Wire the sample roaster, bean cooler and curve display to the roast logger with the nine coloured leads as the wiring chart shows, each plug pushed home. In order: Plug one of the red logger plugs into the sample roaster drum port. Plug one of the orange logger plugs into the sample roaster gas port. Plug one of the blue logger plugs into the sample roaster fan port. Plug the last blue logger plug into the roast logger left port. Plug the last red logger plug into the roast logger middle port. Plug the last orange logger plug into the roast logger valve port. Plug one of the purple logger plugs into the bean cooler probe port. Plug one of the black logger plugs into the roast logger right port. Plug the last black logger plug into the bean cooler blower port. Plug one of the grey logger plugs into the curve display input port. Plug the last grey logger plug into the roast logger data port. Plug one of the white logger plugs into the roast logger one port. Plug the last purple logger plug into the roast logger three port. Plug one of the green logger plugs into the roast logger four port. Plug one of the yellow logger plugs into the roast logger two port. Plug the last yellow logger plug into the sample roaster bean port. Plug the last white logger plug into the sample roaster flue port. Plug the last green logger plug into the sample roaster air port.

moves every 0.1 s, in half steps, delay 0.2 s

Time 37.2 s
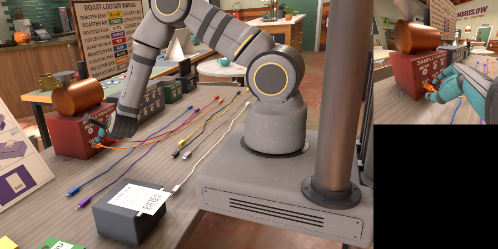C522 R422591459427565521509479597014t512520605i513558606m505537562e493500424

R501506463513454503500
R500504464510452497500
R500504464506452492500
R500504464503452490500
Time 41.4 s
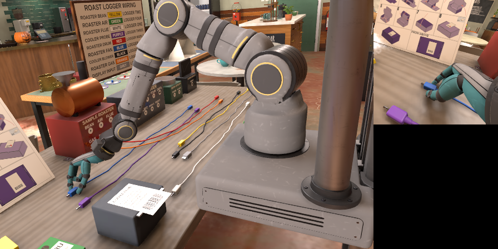C522 R415610420474582449411500545005t513526605i513552606m505537562e494507433

Rt499503499i500497499
R499496502t500508497i501492497m500500499
R500482500t500513495i502488495m501500497
R502464501t501512496i502490496
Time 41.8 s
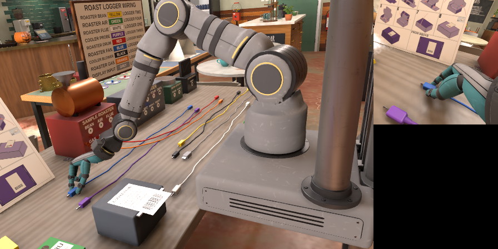C522 R415609420474582449411500545004t513527605i513550606m505537562e494507433

R502438504t500507498i501494498
R504422508500504500500m500500497
R512418524500514503500
R522430540501528506500i501493498m500500497
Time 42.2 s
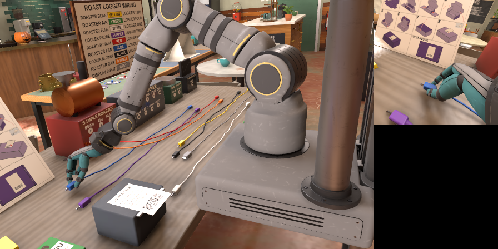C522 R415601420474582449411500545003t513528605i513550606m506537559e498501433

R530456556500538507500
R533480566501544508500t501508497i501492497m500500497
R534494571501546508500t501509497i501490497
R535500572504548508500t502511497i502489496m500500498
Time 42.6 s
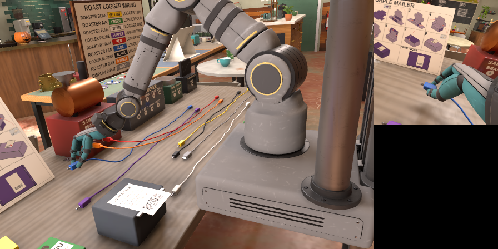C522 R419592428462581455421497561003t513528605i513550606m506537556e502492427

R535502572502550507500t502512497i502488496m500500498
R535502570502550507500t501514496i502487495
R534502571501548506500t501514495i502486495m500501498
R535502570501548506500
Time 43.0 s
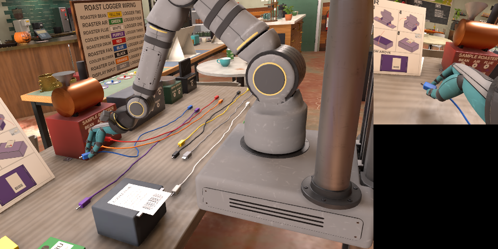C522 R424592441448579469441493581003t514528605i513549605m506537554e501491423

R534502571500548503500t501512496i502488496
R535502570500550503500t501513496i502486495
R534502571499550502500
R532502570497550500500e486504479
